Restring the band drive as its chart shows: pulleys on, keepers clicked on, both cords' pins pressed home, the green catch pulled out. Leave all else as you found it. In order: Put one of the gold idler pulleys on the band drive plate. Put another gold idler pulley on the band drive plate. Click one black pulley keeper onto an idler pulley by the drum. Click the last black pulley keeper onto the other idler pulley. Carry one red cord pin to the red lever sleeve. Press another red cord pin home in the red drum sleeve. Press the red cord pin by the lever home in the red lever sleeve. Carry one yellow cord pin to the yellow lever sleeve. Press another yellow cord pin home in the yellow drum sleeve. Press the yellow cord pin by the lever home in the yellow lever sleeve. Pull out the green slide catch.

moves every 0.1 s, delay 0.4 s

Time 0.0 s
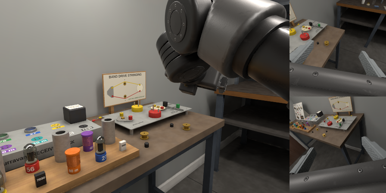C511 R665506475405532508512511599110e789489444 L537516372539535585587517453110e547515266

hold
R500498500 L500498500
R500493500e500493500 L500493500e500493500
R500487500e500486500 L500487500e500486500
R500481500e500480500 L500480500e500481500
R501476500e500480500 L501476499e500479501
R500472500e500478500 L500472500e500475501
R500477500e500479500 L500478500e500478500
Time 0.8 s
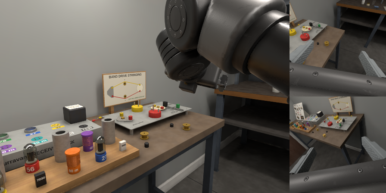C511 R665504476406532508512511599110e789488444 L537514372539535585587517453110e547514266

R500481500e500480500 L500481500e500480500
R500481500e500480500 L500481500e500481500
R500480499e500480500 L500479500e500480500
R500479499e500480500 L500479500e500480500
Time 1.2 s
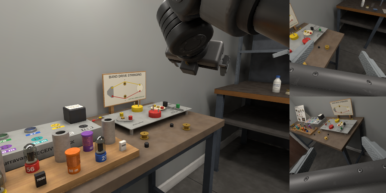C511 R665495476405532508512511599110e789479444 L537505372539535585587517453110e547505266

R500481500e500481500 L500481499e500481499
R500483500e500482500 L500483500e500482499
R500482500e500482500 L500483500e500482500
R500480500e500481500 L500481500e500481500
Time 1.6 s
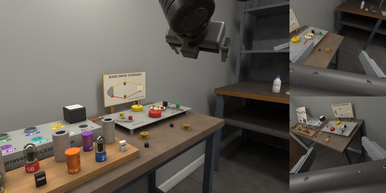C511 R665485475406532508512511599110e789470444 L537495372539535585587517453110e547496266

R500481500e500481500 L500481500e500481500
R500482500e500482500 L500482500e500482500
R500483500e500482500 L500483500e500483500
R500486500e500483500 L500486500e500485499
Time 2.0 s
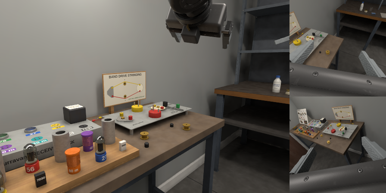C511 R665477476406532508512511599110e789462444 L537487372539535585587517453110e547488266

R500491500e501486500 L500490500e501488499
hold
hold
hold
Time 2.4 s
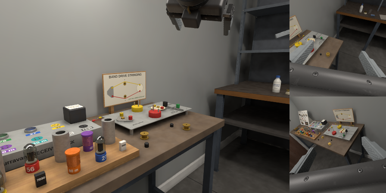C511 R665470476405532508512511599110e789454444 L537480372539535585587517453110e547480266

R500499500 L500499500
hold
B501500503
B503500513
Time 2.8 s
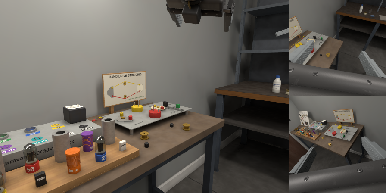C511 R665468476405532508512511599110e789451444 L537478372539535585587517453110e547477266

B506500526
R497500500 L498500499 B507500529
B505500519
R500499499 L500500500 B505500505
B511500499
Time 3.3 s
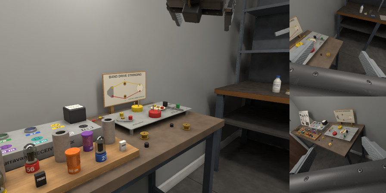C511 R663468475405532506510511599110e787451445 L536478370538535586587517454110e547477264

B521500498
B532500499
B542500499
B550500500
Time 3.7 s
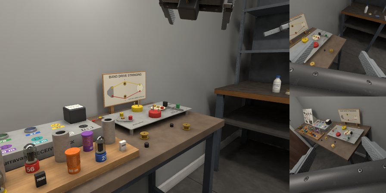C511 R651468475405532501504511599110e778451452 L531479361533535588590517460110e549477257

B557500500
B561500500
B565500499
B566500499
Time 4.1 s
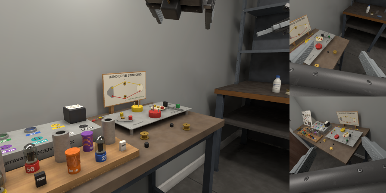C511 R642468481405532501505511599110e767450458 L521478369533535588590517459110e538477264

B566500500
B566500500
B562500500
B558500499
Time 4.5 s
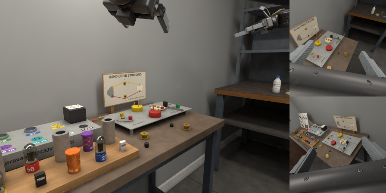C511 R619468495405532501505511599110e744450471 L498478383533535588590517459110e515477278

B551500499
B544500500
R502499499 B535500500
B525500500
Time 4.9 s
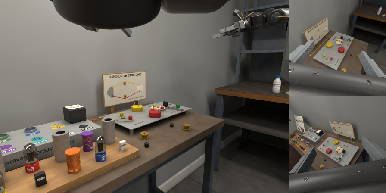C511 R594468509405532501505511599110e720450486 L472478397533535588590517459110e490477292

B515500500
B506500498
B503500487
B506500469
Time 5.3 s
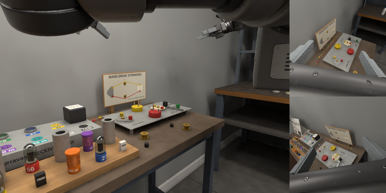C511 R576469520405532501505511599110e703450496 L455479408534535588590517459110e473477302

R501500501 L500500502 B511499452
R499502504 L499502505 B514499442
R499502504 L499502505 B515499439
B515499442
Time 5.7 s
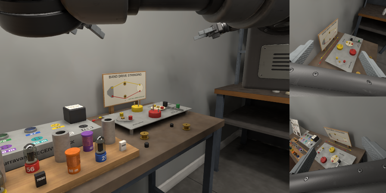C511 R575468522405532503506511599110e701451497 L452478411535535587589517458110e468477307

B513499450
B509500465
B504500484
R498500499 L498500497
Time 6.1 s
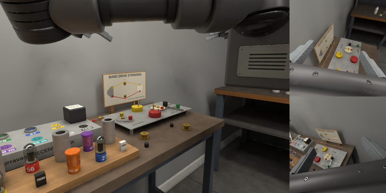C511 R592468528407532516520511597110e715450483 L455478436546535581582517446110e454477334

R498499498
hold
hold
hold
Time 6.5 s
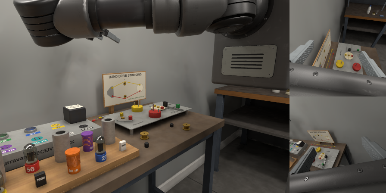C511 R609468532409532528533511594110e723450473 L461478460557535574574517435110e447477354

hold
hold
hold
R492505498500498499460 L503506496499500501460
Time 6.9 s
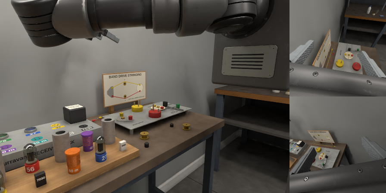C511 R608468531409532528533511594110e723450473 L460478458557535575574517435110e447477353

R482513497501495499460 L506513494498500501460
R470521496501493498460 L508519492496501502460
R462527494502491498460 L509523490495501503460
R458530493502489497471 L511527487495501503463
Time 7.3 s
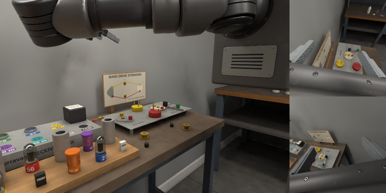C511 R609468531409532528533511594110e723450473 L460478458557535575574517435110e447477353

R457531492502488497500 L513531484494501503500
R458530491502489497500 L514532483494502504500
R459532488502489497500 L515533483494502504500
R461533485502489497500 L515532483494501504500
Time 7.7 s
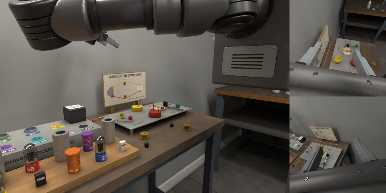C511 R597476530408534520524509597067e717454486 L464486455556540572573516434068e447480349

R463535481502488497500 L515533482493501504500
R467534477502488497500 L514533483493502504500
R469535473502489497500 L514532483494502504500
R472535470502489497500 L514532483494501504500
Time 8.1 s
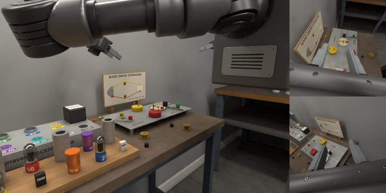C511 R581488527407537507509505599052e704467506 L469497449555548568571515432046e448484343

R475535467502489497500 L514532483493501504500
R477536465502489497500e467523513 L515533483493502504500
R478535466502489497500e467522511 L515532483494502503500
R480534464502488497500e467525508 L514532483494501503500
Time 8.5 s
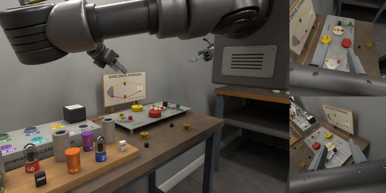C511 R563505516410542490489502599052e689480518 L476514441553559561569512429046e449487338

R483534462502489497500 L514532483494501504500
R486534459502489497500 L514532482493501504500
R489533458502488497500 L514532483493501504500
R492532456502488496500 L514532483494502504500
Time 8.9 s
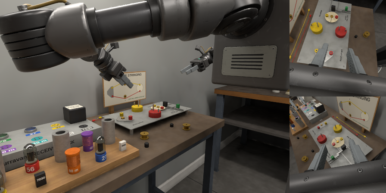C511 R553521502415546476473500596052e674491524 L482528433551567554567509426046e450491335

R495530456502489497500 L515532483494502504500
R499529454502489497500 L514532482493501504500
R502528453502489497500 L514530483494501504500
R503528452502488497500 L513527485495501504500
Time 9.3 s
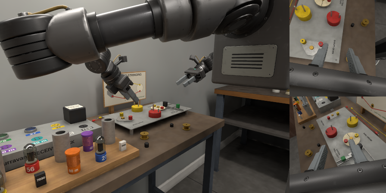C511 R547534487421550465459499591052e661503525 L487540427548574548566506425046e452494333

R504528453502488497500 L510523488495501503500
R504527454502489497500 L507518491496501502500
R504525456501490497500e473519490 L506514493497501501500
R502519466501492498500e478514492 L504507496
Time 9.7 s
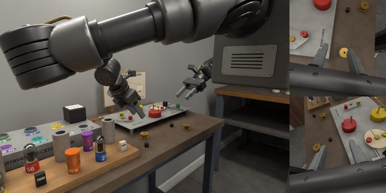C511 R545548465432555452442498581052e649513523 L494555419543581539564502423046e453499332

R502513478501495498500 L501502498
R502506489
hold
hold
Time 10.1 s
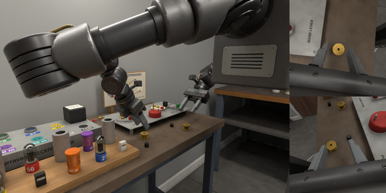C511 R546559447441559444430499572052e638523518 L498563415541585534563500422046e454503333

hold
R497507496 L503507502
R494514493500499500500 L505514503
R494519493 L506519502
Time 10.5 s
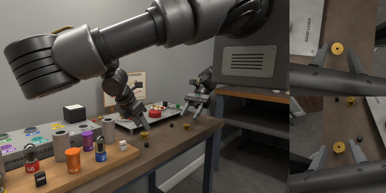C511 R547564438446561441426500567052e634526517 L498564414541585533563500422046e454503333

R496518495 L504518502
R498515496 L503515502500500501500
R499510499 L501509501
L501505500
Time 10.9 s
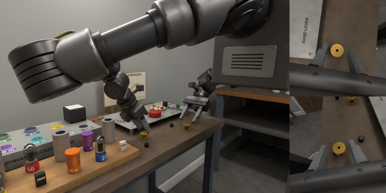C511 R545568437447561441425500567052e633528515 L500568415541585533562500422046e455505333

R500501500
L500500500
R500500500500500500460 L500499500500500500460
R500500500500500500460 L500499500500500500460
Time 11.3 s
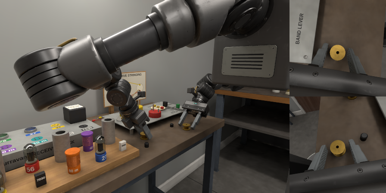C511 R544573436447561441425500567052e633531512 L500574415541585533562500422046e456509334

R500500500500500500460 L500500500500500500460
R500500500500500500460 L500500500500500500490
R500500500500500500466 L500500500500500500490
L500500500500500500490
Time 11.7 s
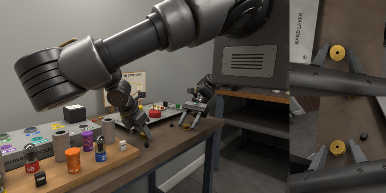C511 R544573436447561441425500567052e633532512 L501574415541585533562500422043e456509334

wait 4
R498490502500501500500 L500491502500499500500
R495479506500503500500 L501481504500497500500
R485470516500508500500 L502473512500492500500
R475467527500514500500 L504470520500486500500
R468468533500517500500 L506474527500483500500
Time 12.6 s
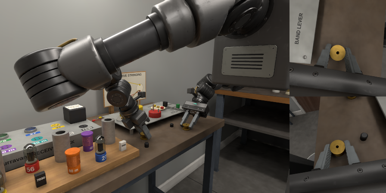C511 R544573436447561441426500567033e633532512 L501574415541585533563500422033e456509334

R465471537500518500500 L507479530500483500500
R463475539500518500500 L507483532500482499500
R462479541500519501500 L507486533500482500500e498497539
R462484542501519501500 L507488533500482500500e497489542
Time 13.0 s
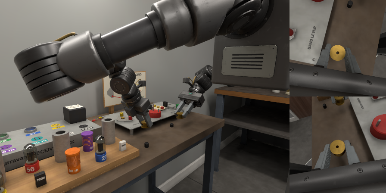C511 R536561444439561449436500577033e629526516 L502562421535585539574500432033e454506338

R461489543501520500500 L508489533500482500500e496479545
R462493543500519500500 L507488533500482500500e499476548
R464497540500517500500 L506487531500483500500e502475548
R472498532500514500500 L505488525500485500500e504474542
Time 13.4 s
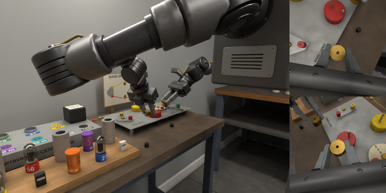C511 R523551459429561465456500590033e623520519 L504556433526585546587500451033e453505352

R482499521500510500500 L504490518500489500500e503475531
R491500511501505501500 L503494509501494500500e503484517
R497500502 L501498502
L500499499500500500500
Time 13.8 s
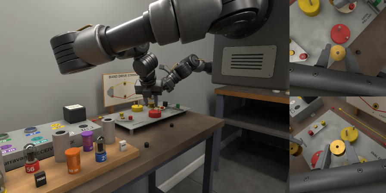C511 R506548477422561486482500598033e614517519 L507551448513585551597500475033e453496373

hold
L500500500
R500500500 L501500501
R494500499 L501500506
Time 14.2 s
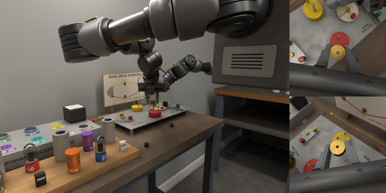C511 R501548483421560493491500600033e611517518 L509549453507585552599500486033e454489381

R486500498 L502501513
R479501498 L503502520
R475502498 L503502524
R480504498 L502503520
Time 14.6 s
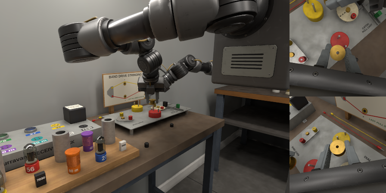C511 R501548483421560493491500600033e611517518 L509549453507585552599500486033e454489381

R487505498 L502505513
R494508499 L501508505
R499510499 L500510501
R501508500 L500507500
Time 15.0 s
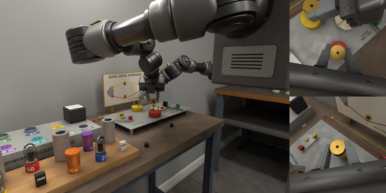C511 R491549482421560493491500600033e604516516 L510550462508585552599500486033e456490387

L500503500
hold
hold
hold
